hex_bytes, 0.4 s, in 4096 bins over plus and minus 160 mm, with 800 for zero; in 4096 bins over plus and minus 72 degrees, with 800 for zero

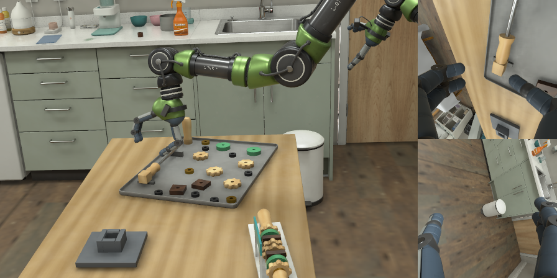R 457 434 1960, -45 54 71, 19 -72 67, 126, tips 0 -75 146, 12 74 147, -12 74 147. L -192 573 1491, -52 85 -8, 83 47 -30, 59, tips 0 39 138, 12 -38 138, -12 -38 138. Base. Camera 675, -2 35 94, 100 6 0

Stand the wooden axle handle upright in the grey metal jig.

80080080080080080000080080080080080080080080080088C86593B7B3807821A388007AF79A8008537A38008537A3800800800
